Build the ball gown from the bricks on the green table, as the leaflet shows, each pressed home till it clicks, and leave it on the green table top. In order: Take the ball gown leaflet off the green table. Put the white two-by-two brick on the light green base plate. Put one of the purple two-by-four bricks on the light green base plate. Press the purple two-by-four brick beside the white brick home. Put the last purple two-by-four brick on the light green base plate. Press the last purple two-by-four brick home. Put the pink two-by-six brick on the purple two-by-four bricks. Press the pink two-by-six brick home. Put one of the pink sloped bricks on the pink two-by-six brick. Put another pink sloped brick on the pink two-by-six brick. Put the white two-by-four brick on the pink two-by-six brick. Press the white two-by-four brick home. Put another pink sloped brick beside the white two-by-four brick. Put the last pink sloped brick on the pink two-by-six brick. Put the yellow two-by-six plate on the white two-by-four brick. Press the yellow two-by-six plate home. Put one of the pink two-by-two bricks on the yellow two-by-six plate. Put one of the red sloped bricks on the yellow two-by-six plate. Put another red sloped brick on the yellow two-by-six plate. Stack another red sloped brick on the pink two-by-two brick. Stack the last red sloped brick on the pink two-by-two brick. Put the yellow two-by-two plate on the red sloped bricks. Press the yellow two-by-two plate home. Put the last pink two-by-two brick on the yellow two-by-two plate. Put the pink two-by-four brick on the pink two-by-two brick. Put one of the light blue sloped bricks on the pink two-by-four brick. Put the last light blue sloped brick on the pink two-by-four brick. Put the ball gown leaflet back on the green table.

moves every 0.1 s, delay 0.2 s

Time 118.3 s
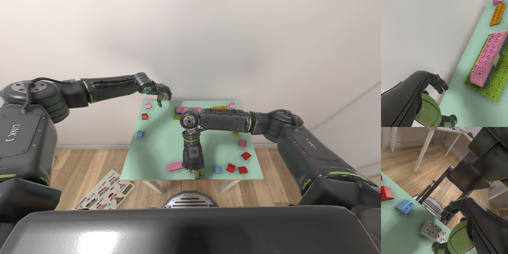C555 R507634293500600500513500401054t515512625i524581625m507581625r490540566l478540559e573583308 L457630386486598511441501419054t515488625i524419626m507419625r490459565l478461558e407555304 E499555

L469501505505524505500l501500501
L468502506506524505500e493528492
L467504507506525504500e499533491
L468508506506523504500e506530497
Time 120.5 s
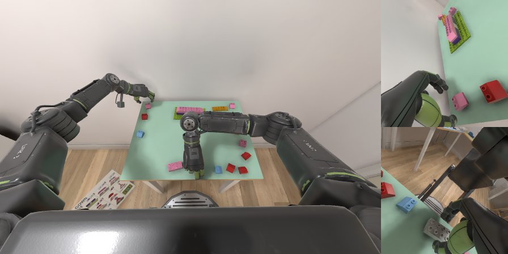C555 R507641293500600500513500401045t515516625i524577625m507577625r490540566l478540559e573586307 L431636392490593534404500471054t515488625i524419626m507419625r490460566l479461559e405573299 E499555

Rt500504500i500496500m500495500
Rt500504500i500496500m500495500
Rt500505500i500496500m500495500
Rt500505500i500496500m500495500
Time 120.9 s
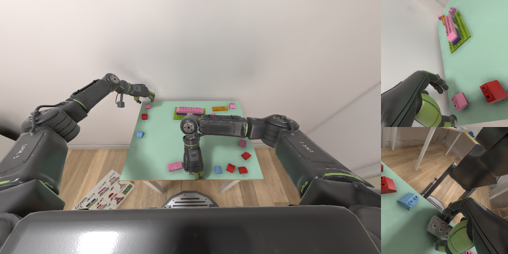C555 R507644293500600500513500401035t515521625i524572625m507571625r490540566l478540559e572587306 L431636392490593534404500471054t515488625i524419626m507419625r490460566l479461559e405573299 E499555

Rt500505500i500496500m500495500
Rt499500500i500496501m500499500
Rt500502499i500501500m500498499
Rt500512497i499496499m499494498r500500499l501500499
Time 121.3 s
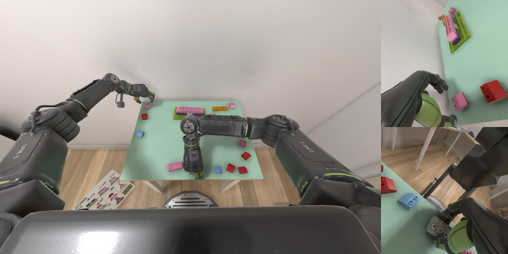C555 R507643293500600500513500401029t515523625i524568626m507567626r490540566l478540559e572587307 L431636392490593534404500471054t515488625i524419626m507419625r490460566l479461559e405573299 E499555

Rt502523494i499492497m499490496r500500497l501500497
Rt502527492i499488497m499487495
Rr500500497
Ri499487497m500486495r500500497l501500498
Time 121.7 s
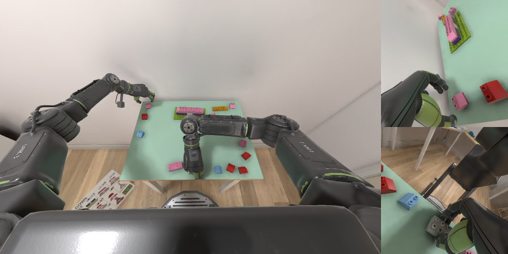C555 R507643293500600500513500401026t516526624i524568625m506567625r490540563l479540557e572587306 L431636392490593534404500471054t515488625i524419626m507419625r490460566l479461559e405573299 E499555

R501499499l501501498
Ri498488496r500500497l500501498
R502499498
Rt502526491r500501497l500500498
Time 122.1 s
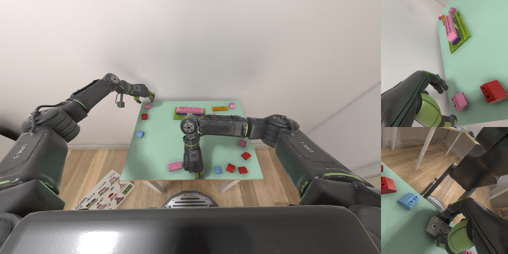C555 R507643293500600500513500401026t515526624i524567625m507566626r490540560l479540555e572587306 L431636392490593534404500471054t515488625i524419626m507419625r490460566l479461559e405573299 E499555

hold
Rr500501498l500501498
hold
R500492502500502500500e501493503
R500480506500507500500r500501499l500500499
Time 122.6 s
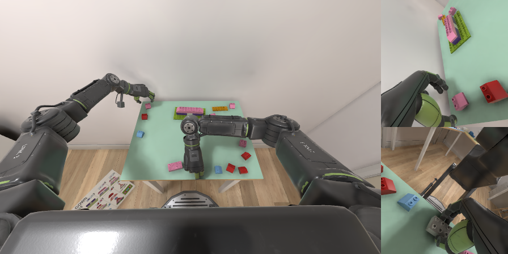C555 R507643293500600500513500401026t515526624i523567625m507566626r490541557l478541552e573587306 L431636392490593534404500471054t515488625i524419626m507419625r490460566l479461559e405573299 E499555

R499475515500516500500
R498477524500527500500
R498482530500535500500r499501499
R498488533500537501500
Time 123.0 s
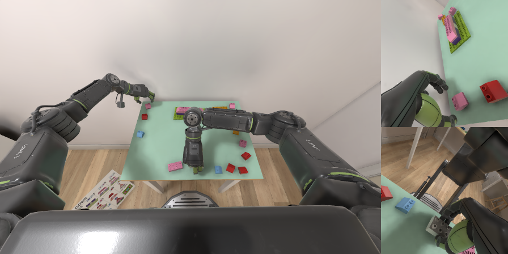C555 R507635300500600500489500401026t515526624i523567625m507566626r490542556l478541551e577583307 L431636392490593534404500471054t515488625i524419626m507419625r490460566l479461559e405573299 E499555

R498492532501536501500
R497495532501536500500e516496495
R497496532501536500500e514496496
R498496532501536500500e513498495
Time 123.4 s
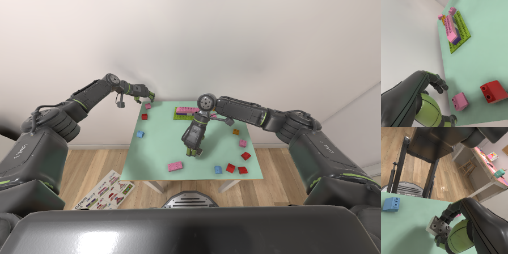C555 R505631314500600499437499422026t515526624i523567625m507566626r490543556l478541551e584582305 L431636392490593534404500471054t515488625i524419626m507419625r490460566l479461559e405573299 E499555

R498497531501536500500e512498495
R498497532501537500500
R497497532501537500500
R497497531501536500500
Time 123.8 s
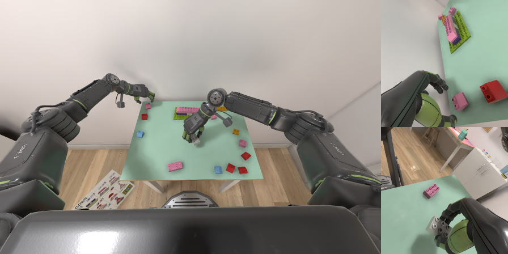C555 R503630329500600499405500467026t515526624i523567625m507566626r490543556l478541551e590580303 L431636392490593534404500471054t515488625i524419626m507419625r490460566l479461559e405573299 E499555

R497497531501536500500
R497496532502537500500
R497496532502537500500
R496497531501536500500
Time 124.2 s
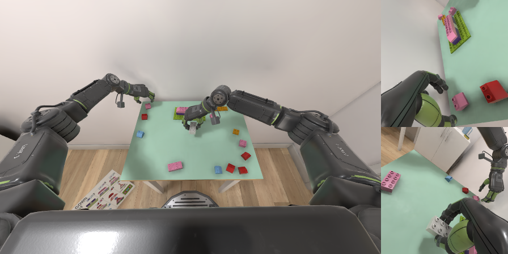C555 R502629344500600499403500523026t515526624i523567625m507566626r490543556l478541551e591580303 L431636392490593534404500471054t515488625i524419626m507419625r490460566l479461559e405573299 E499555

R496497531501536500500
R497497531502537499500
R497497531502537499500
R496497531501537499500
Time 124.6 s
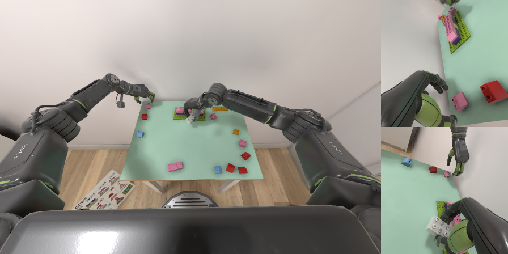C555 R500628358499600500429500571026t515526624i523567625m507566626r490543556l478541551e585581305 L431636392490593534404500471054t515488625i524419626m507419625r490460566l479461559e405573299 E499555

R496499531501537499500
R496500531502536499500e461499511
R497502525501531499500
R499505518501524499500
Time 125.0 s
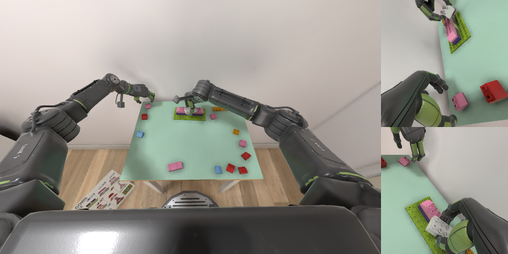C555 R498628374499600501483499599026t515526624i523567625m507566626r490543556l478541551e571582309 L431636392490593534404500471054t515488625i524419626m507419625r490460566l479461559e405573299 E499555

R500505511501515499500
hold
hold
hold
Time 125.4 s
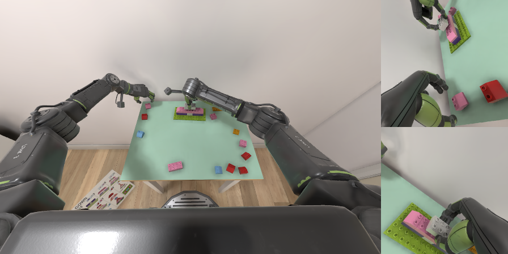C555 R498630379500600501502499600026t515526624i523567625m507566626r490543556l478541551e562582310 L431636392490593534404500471054t515488625i524419626m507419625r490460566l479461559e405573299 E499555

hold
R499500498501500500500t503525492m498486494
R498501496
R498502495501500501500
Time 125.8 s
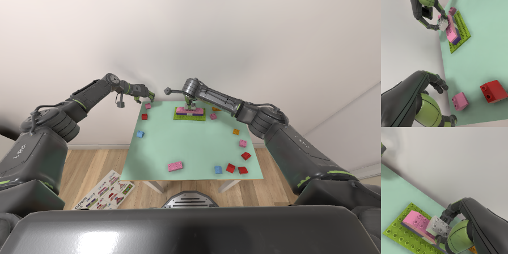C555 R497630378500600501501499600026t516526624i523567625m507566626r490543556l478541551e562582310 L431636392490593534404500471054t515488625i524419626m507419625r490460566l479461559e405573299 E499555

R500502496
R502502498
R503502500
R503502501
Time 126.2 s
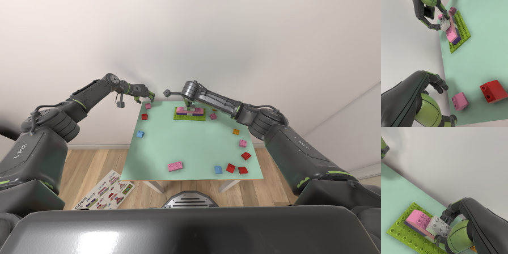C555 R497631377500600502501498600026t516526624i523567625m505566625r490543556l478541551e562583310 L431636392490593534404500471054t515488625i524419626m507419625r490460566l479461559e405573299 E499555

R502502501
R503503501
R503504500t501526492m500487495
R501499499
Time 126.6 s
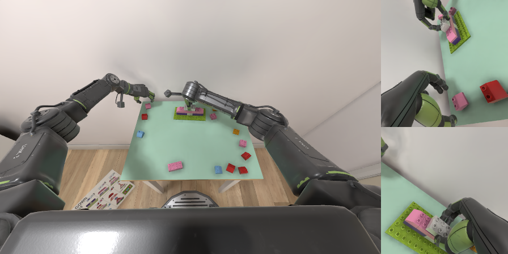C555 R497632378499600502501498600026t516526624i523567625m505566625r490543556l478541551e562583310 L431636392490593534404500471054t515488625i524419626m507419625r490460566l479461559e405573300 E499555

R502499499
hold
hold
hold
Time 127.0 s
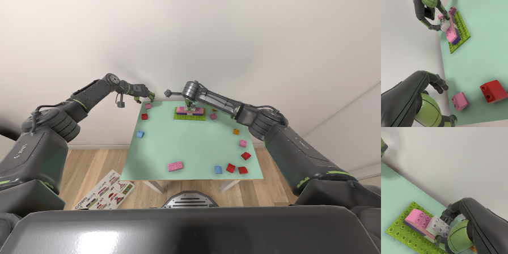C555 R497632378499600502501498600026t516526624i523567625m506566625r490543556l478541551e562583310 L431636392490593534404500471054t515488625i524419626m507419625r490460566l479461559e405573299 E499555

hold
hold
R501499500
hold
hold
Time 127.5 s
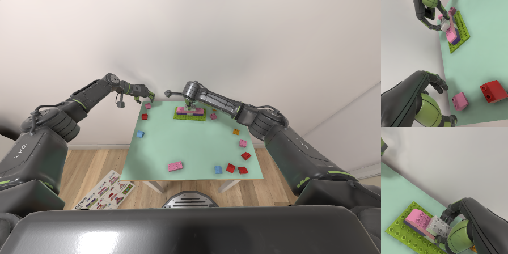C555 R497632378500600502501498600026t515526624i523567625m506566625r490543556l478541551e562583310 L431636392490593534404500471054t515488625i524419626m507419625r490460566l479461559e405573299 E499555

R501499499
hold
Rt500520494i499491497m500490496
Rt500507499i500497500m500497499
R501498499t500499500i500501500m500501500
Rt500497500i500503500m500503500
Rt500495500i500505500m500505500
R501499499t500494500i500508500m500508500r500500503l500500503
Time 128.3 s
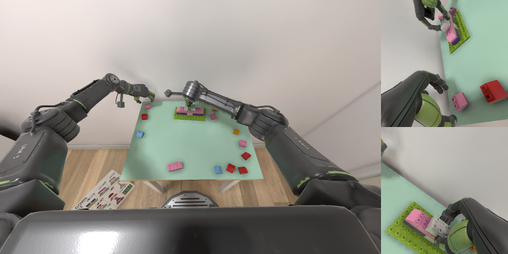C555 R497631378500600502501498600030t515523625i523569625m506568626r490543556l478541551e562583310 L431636392490593534404500471054t515488625i524419626m507419625r490460566l479461559e405573299 E499555

Rt500496500i500504500m500506500r500499504l500499503
Rt500499500m500503500r500498507l501498506
Rr500499504
Rr500501504l500500503
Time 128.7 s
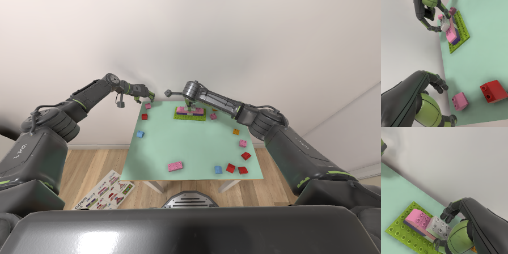C555 R497632378500600502501498600041t515518625i523575625m506575626r490541560l478540555e563583310 L431636392490593534404500471054t515488625i524419626m507419625r490460566l479461559e405573299 E499555

R501497499r500500502l500500502
R501490499r500500502
R501484500
R501484504502500500500r500500501l501500501
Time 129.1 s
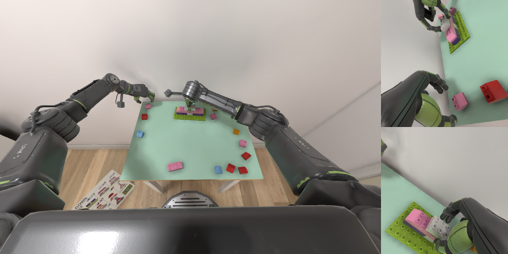C555 R497630378500600502501498600040t515519625i523574625m506575626r490541564l478540558e563583310 L431636392490593534404500471054t515488625i524419626m507419625r490460566l479461559e405573299 E499555

R502488509505500500500r500499501
R502494513507500500500
R503499513507500500500r500499501
R502501507
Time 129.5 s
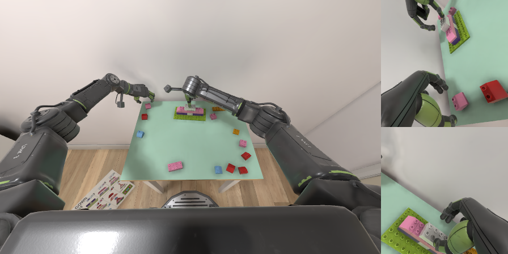C555 R498625383500600510501490600040t515519625i523574625m506575626r490540565l479539559e563581311 L431636392490593534404500471054t515488625i524419626m507419625r490460566l479461559e405573299 E499555

R501500501
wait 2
R501499499
R501501499
R501503499
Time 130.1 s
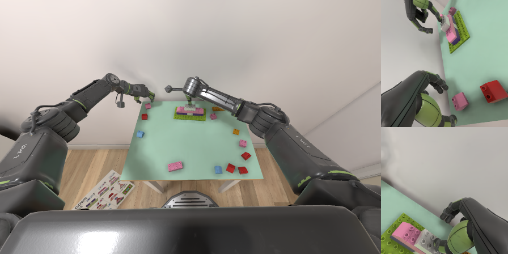C555 R498626385500599512501488599040t515519625i523574625m506575626r490540566l479539559e562581311 L431636392490593534404500471054t515488625i524419626m507419625r490460566l479461559e405573299 E499555

R501505499
R502505499501500500500
R502506498
R503508498
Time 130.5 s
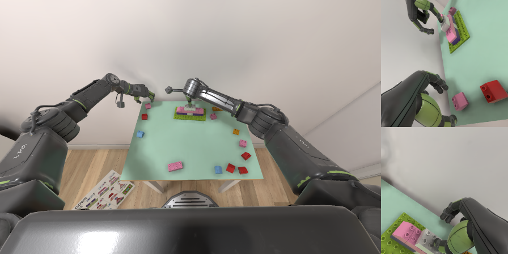C555 R498627385499599512501488599040t515519625i523574625m506575626r490540566l479539559e562582311 L431636392490593534404500471054t515488625i524419626m507419625r490460566l479461559e405573299 E499555

R503510499
R503513499
R504515498
R505516498500500499500t499499500
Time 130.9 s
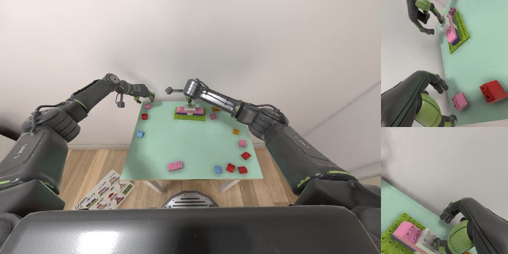C555 R498628385499599512501488599040t516520624i523574625m506575626r490540566l479539559e562583311 L431636393490593534404500471054t515488625i524419626m507419625r490460566l479461559e405573300 E499555

R505518498
R505519498
R505521498t499498501
R506523499t499497502
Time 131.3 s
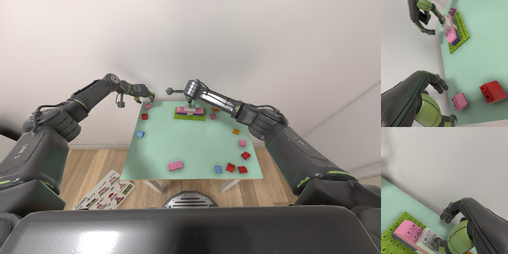C555 R498629386498599512501488599039t515521623i523574625m506575626r490540566l479539559e562583311 L431636393490593534404500471054t515488625i524419626m507419625r490460566l479461559e406573301 E499555

R506525499
R507528499t500496502
R501501502500500500500t500495502
Rt500494502
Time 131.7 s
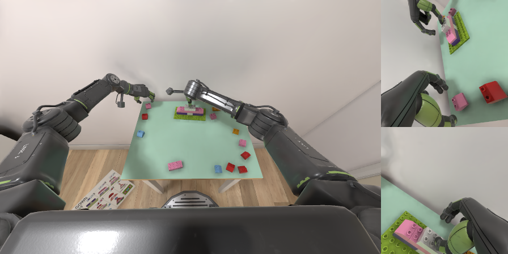C555 R498629386498599512500488599037t515522623i523574625m506575626r490540566l479539559e562583312 L431636393490593535404500471054t515488625i524419626m507419625r490460566l479461559e406573302 E499555

hold
Rt501500500
hold
Rt501501500
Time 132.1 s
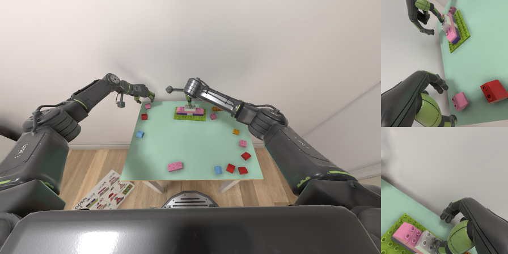C555 R498628385498599511500489599042t514518625i523574625m506575626r490540566l479539559e562583310 L431636392490593534404500471054t515488625i524419626m507419625r490460566l479461559e405573299 E499555

hold
hold
Rt501500500
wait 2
R504488498500500500500t501495500i501505500m500504500 L502509499t500495500i500505500m500505500
R508473495500498500500t501494500 L503520499500501500500
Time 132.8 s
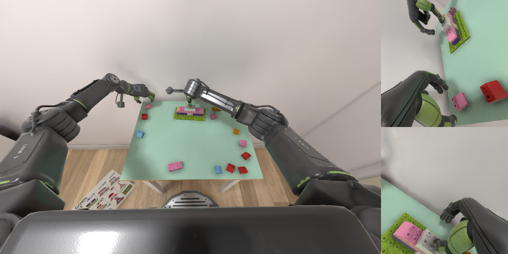C555 R498628385498599512500488599041t515519624i523574625m506575626r490540566l479539559e562583310 L431636392490593534404500471054t515488625i524419626m507419625r490460566l479461559e405573300 E499555

R518460491499495500500t500495500 L503522499i500505500m500505500
R529457484498493500500t500498500e538481500 L502518498t500496500i500505500m500505500
R536458480498491500500 L501509498t500496500i500506500m500505500
R540461478497490500500t500501500 Lt500496500i500506500m500505500
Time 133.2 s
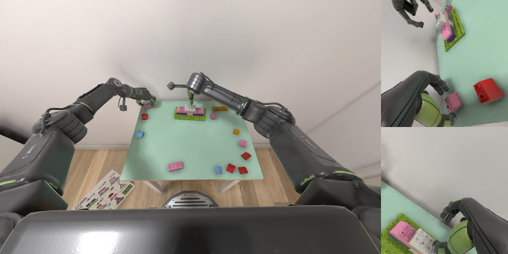C555 R503616382498599510495490599050t515514624i524579625m506579626r490540566l479539559e573578310 L432644392490594534404500472044t515483625i524424626m507424625r490460566l479461559e410578300 E499555

R542464477496489500500 Lt500495500i500506500m500505500
R543465477496488499500 Lt500495500i500506500m500505500
R543466477496488499500 Lt500495500i500506500m500505500
R543467476497488499500 Lt500495500i500506500m500505500
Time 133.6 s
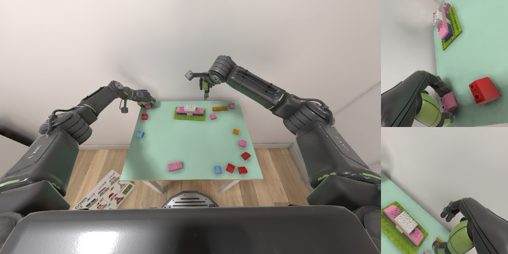C555 R520600373497600507480493598050t515514624i524579625m506579626r490540566l479539559e593571305 L432646392490593534404500472033t515478625i524430626m507430625r490460566l479461559e411578301 E499555

R543468476497488499500 Lt499500500m499500500
R541471477497489499500 L499501498t500489497i499506498m499504498r500500499l500500499
R533481481497491499500 Lt501479494i499509497m499508497r500500497l500500498
R523491487498494499500e517491485 Lt503472491i498513496m500512496l500500497
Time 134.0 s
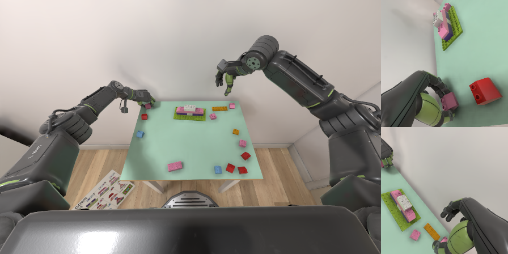C555 R539587363499600503463497593049t515515624i524579625m506579626r490540566l479539559e609565295 L431646393490593534404501472029t515477625i524433626m506433626r490460566l479461559e410578301 E499555

R511496493499497500500 Li498513496m500512496r500500497
Li498514496m500513495r500500497l501499497
hold
Lr500500497l501499498
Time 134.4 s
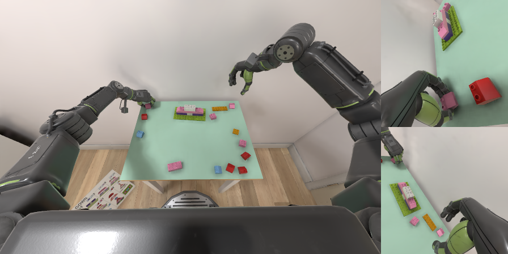C555 R548583358499600501456499590049t515515624i524579625m506579626r490540566l479539559e614562291 L431646392490593534404500472026t515474624i523433626m506433625r490460561l479460555e410578301 E499555

Lr500500497l500500498
hold
Lr499499497l500500498
R499499500
hold
Lr500499499l500499499
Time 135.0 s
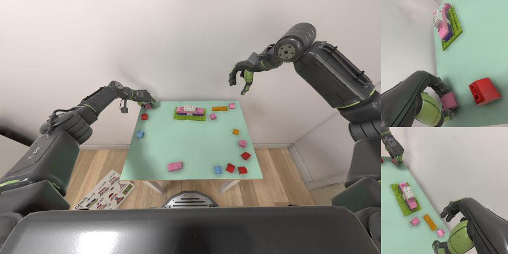C555 R548583358500600500456499590049t515515624i524579625m506579626r490540566l479539559e613562291 L431646392490593534404500472026t515474624i523434626m507433625r490459557l479460552e410578301 E499555

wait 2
L499485499r500498499l500499499
L500467498
L505450498501498500500t503477493i499513496m499512495
R500499498 L513444495500495500500t502482495i499510497m499509496e478471496
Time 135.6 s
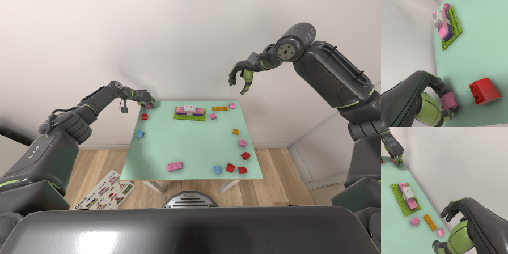C555 R548583358500600500456500590049t515515624i524579625m506579626r490540566l479539559e613562291 L431642392490593534404500472026t515474624i523434626m507433625r490457556l478458551e407575300 E499555

L527450493499489500500m499509497e483468497
L540463491499483500500t502480495i498511497
L547480490500480500500t502477493m500510496
L548492490500480499500t503475492i498513496m500512495e511490510
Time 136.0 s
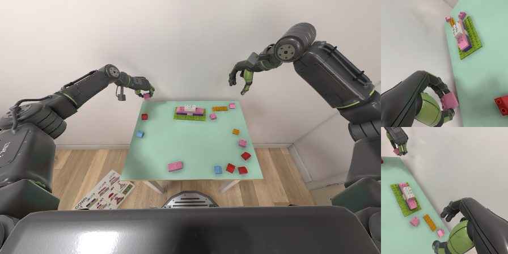C555 R548583358500600500456499590049t515515624i524579625m506579626r490540566l479539559e614562291 L440621391485593533408500460026t515475624i524434625m506434625r490457556l478458550e399562298 E499555

L550499489499480498500t503473491i499514496e519506512
L554500489500476499500e528513515
L559499489501473499500t502478493i499512496m499510496e540512520
L562498489501473499500t502480495i498510497m499509497
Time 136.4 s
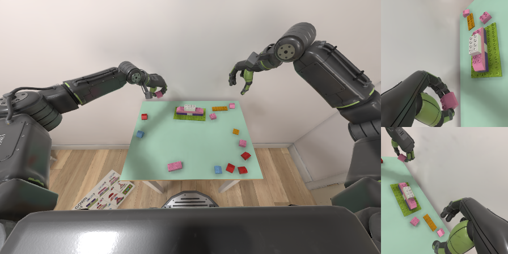C555 R548583358500600500456499590049t515515624i524579625m506579626r490540566l479539559e613562291 L461618387477594527424500435026t515475624i524434626m506434625r490457556l478458550e406562303 E499555

L563499488501473500500t502478493i498512496m499510496
L563500488501472500500t503475492i498513496m500512495
L560503489501473499500t503473491
L555514489500475499500t502476493i498512497m500511496e578507503
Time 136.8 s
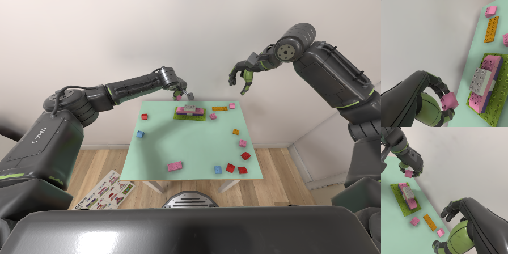C555 R548584358500600500456500590049t515515624i524579625m506579626r490540566l479539559e613562291 L488618382469593517457502410026t515475624i524434625m506434625r490457556l478458550e432566312 E499555

L546525490500479500500t502479494i498511497m499509497
L527529494501488500500t502476493i498512497m499511496
L511527496501495500500t503474492i498514496m499512496
L501515499
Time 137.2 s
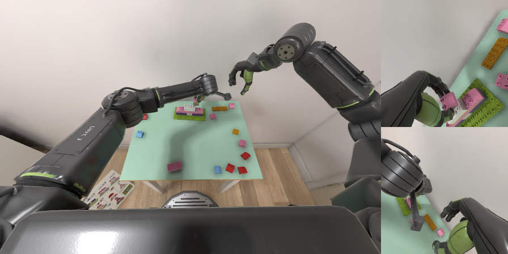C555 R547584358499600500456499590049t515515624i524579625m506579626r490540566l479539559e613562291 L510625378465593506489503401026t515475624i523434626m506434625r490457556l478458550e459571311 E499555

L499504499t502481495i499510497m500508497
hold
Lt501481495
hold
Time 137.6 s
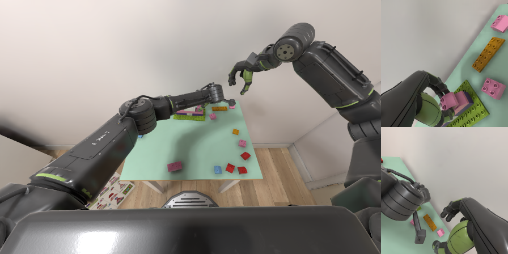C555 R547583358500600500456499590049t515515624i524579625m506579626r490540566l479539559e613562291 L512631378465593506492504400026t516475624i523434626m506434625r490457556l478458550e462573310 E499555

hold
L498499499
hold
L498499499
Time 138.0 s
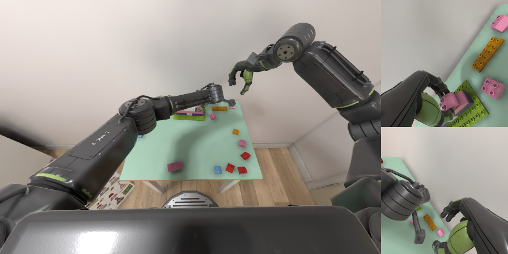C555 R547584358499600500456499590049t515515624i524579625m506579626r490540566l479539559e613562291 L512631378465593506492504400026t515475624i523434626m506434625r490457556l478458550e461573310 E499555

hold
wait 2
L498499499
L496500499500501500500
L494501500
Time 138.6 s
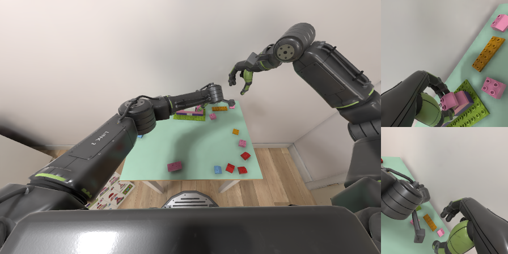C555 R547584358499600500456499590049t515515624i524579625m506579626r490540566l479539559e613562291 L511632378465593506492504400026t515475624i523434626m506434625r490457556l478458550e461573310 E499555

L494502500500501501500
L496502500
L497502501500500500500
L498502501
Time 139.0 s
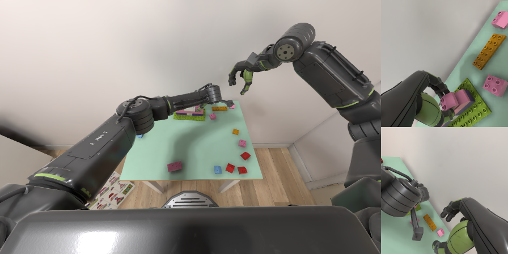C555 R547584358499600500456499590049t515515624i524579625m506579626r490540566l479539559e613562291 L510633378464593507490503401026t515475624i523434626m506434625r490457556l478458550e460574310 E499555

L498502500
L499502500t502479494i499510497m500509496
L499504500t502477493i499511497m500510496
L499506499t502474492i499512497m500511496
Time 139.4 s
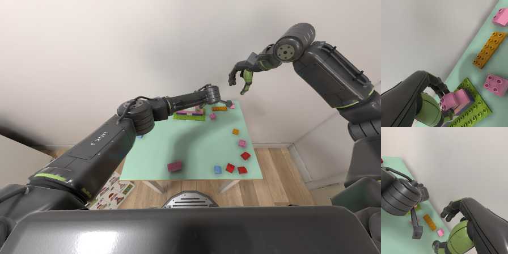C555 R547583358499600500456499590049t515515624i524579625m506579626r490540566l479539559e613562291 L509633379464593507490503401026t515475624i523434625m506434625r490457556l478458550e460574310 E499555

L499507499t503473491i499513496
L499508499
L499508498
L498510498
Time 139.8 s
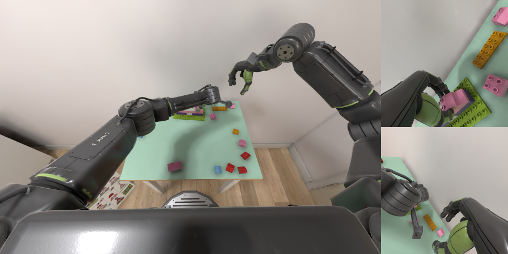C555 R547583359499600500456499590049t515515624i524579625m506579626r490540566l479539559e613563292 L509634380464593507491504401026t515475624i524435625m507434625r490457556l478458550e461575310 E499555

L498511498
L499499500500500500500
L498499499499500500500
hold
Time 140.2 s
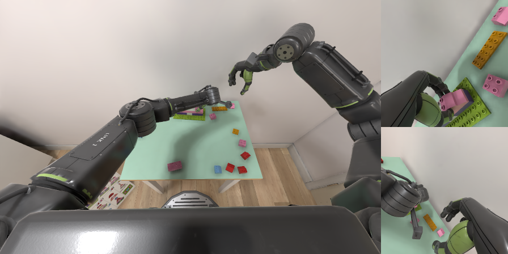C555 R547583359499600501456499590049t515515624i524579625m506579626r490540566l479539559e613563292 L509635380464593507491504401026t514475624i524435625m507434625r490457556l478458550e461575310 E499555

hold
hold
hold
L498500497
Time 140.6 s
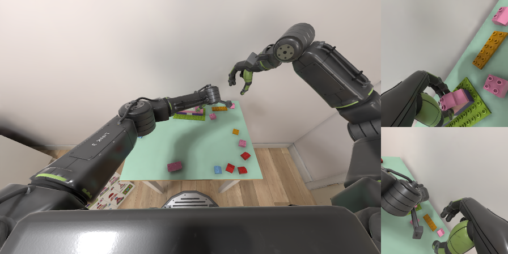C555 R547584358499600500456499590049t515515624i524579625m506579626r490540566l479539559e613562291 L509634379464593507491503400026t515475624i524435625m507434625r490457556l478458550e461575310 E499555

hold
hold
hold
L499499499t501486497i499507498m499506498
